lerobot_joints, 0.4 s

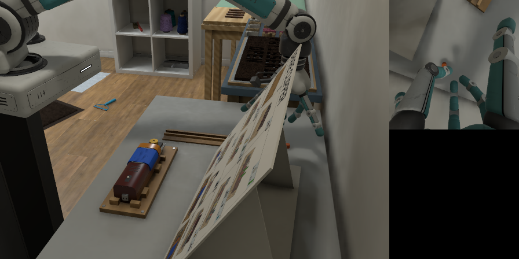R joints -21 58 62 0 61 -51, 704 247 875, -2 0 -100, 31 95 -1, 22, tips 0 -19 146, 108 -35 134, 11 16 146, -11 15 146, -113 -37 129. Torso joints 670. Base. Camera 788 -694 1364, -30 82 -50, 94 34 0
{"j1.pos": -20.8, "j2.pos": 57.6, "j3.pos": 61.8, "j4.pos": 0.3, "j5.pos": 61.3, "j6.pos": -51.2, "grip.pos": 14, "thumb_x.pos": 0.0, "thumb_y.pos": -18.9, "thumb_z.pos": 146.3, "index_x.pos": 107.9, "index_y.pos": -35.1, "index_z.pos": 133.6, "middle_x.pos": 11.2, "middle_y.pos": 15.6, "middle_z.pos": 146.4, "ring_x.pos": -11.3, "ring_y.pos": 15.3, "ring_z.pos": 146.4, "little_x.pos": -112.7, "little_y.pos": -36.7, "little_z.pos": 129.2, "t1.pos": 670.4, "forward.pos": 0.0, "left.pos": 0.0, "turn_left.pos": 0.0}

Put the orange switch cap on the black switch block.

{"j1.pos": -18.6, "j2.pos": 61.1, "j3.pos": 58.6, "j4.pos": 0.2, "j5.pos": 60.4, "j6.pos": -53.3, "grip.pos": 14, "thumb_x.pos": 0.0, "thumb_y.pos": -19.2, "thumb_z.pos": 146.2, "index_x.pos": 111.3, "index_y.pos": -36.1, "index_z.pos": 130.3, "middle_x.pos": 11.0, "middle_y.pos": 15.4, "middle_z.pos": 146.2, "ring_x.pos": -11.3, "ring_y.pos": 15.4, "ring_z.pos": 146.4, "little_x.pos": -112.9, "little_y.pos": -36.7, "little_z.pos": 129.5, "t1.pos": 670.5, "forward.pos": 0.0, "left.pos": 0.0, "turn_left.pos": 0.0}
